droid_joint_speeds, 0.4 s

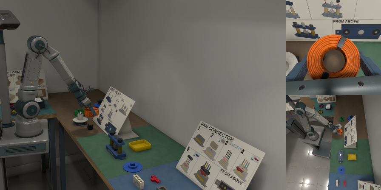R joints -27 6 -11 142 -58 -1 -121, 460 118 1009, 52 14 -84, 26 -96 0, 94. Torso joints 550. Camera 164 -1706 1670, 33 90 -28, 94 -33 5

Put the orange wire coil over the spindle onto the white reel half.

[-1.01, 0.13, -0.72, -0.07, 0.66, -0.02, -0.41, 0.24, 0.000]
